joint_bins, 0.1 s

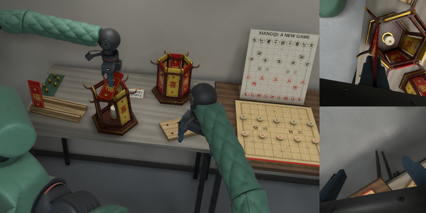R joints 150 79 -121 127 -64 106 -131, 499 -434 299, 0 -1 -100, 0 100 -1, 110. L joints 123 34 -103 111 117 -86 5, 660 44 273, 1 0 -100, 92 38 1, 3. Torso joints 461. Base. Camera -432 -790 1256, 68 37 -63, 51 -86 4

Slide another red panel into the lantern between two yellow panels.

128 128 128 128 128 128 128 255 129 128 129 127 129 126 128 0 128 128 128 128
